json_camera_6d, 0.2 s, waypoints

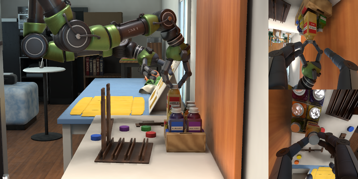R 148 -21 1560, -9 98 15, -96 -5 -28, 20, tips 0 -18 144, 12 19 146, -12 18 146. L 107 -61 1649, 46 57 -68, 87 -14 47, 57, tips 0 37 145, 12 -36 147, -12 -37 146. Base. Camera 425, 0 -99 -15
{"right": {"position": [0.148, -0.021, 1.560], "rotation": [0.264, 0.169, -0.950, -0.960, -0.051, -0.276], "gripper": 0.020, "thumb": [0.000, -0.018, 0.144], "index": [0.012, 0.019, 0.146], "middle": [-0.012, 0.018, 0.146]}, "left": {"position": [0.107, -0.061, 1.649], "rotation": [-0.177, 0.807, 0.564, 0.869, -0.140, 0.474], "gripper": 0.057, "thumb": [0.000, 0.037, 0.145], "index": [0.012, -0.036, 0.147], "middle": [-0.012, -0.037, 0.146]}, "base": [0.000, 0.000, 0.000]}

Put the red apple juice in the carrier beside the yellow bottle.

{"right": {"position": [0.152, -0.014, 1.557], "rotation": [0.261, 0.161, -0.952, -0.961, -0.050, -0.272], "gripper": 0.005, "thumb": [0.000, 0.000, 0.137], "index": [0.012, 0.000, 0.138], "middle": [-0.012, 0.000, 0.138]}, "left": {"position": [0.107, -0.061, 1.648], "rotation": [-0.184, 0.805, 0.564, 0.872, -0.132, 0.472], "gripper": 0.058, "thumb": [0.000, 0.038, 0.145], "index": [0.012, -0.036, 0.147], "middle": [-0.012, -0.037, 0.146]}, "base": [0.000, 0.001, 0.000]}
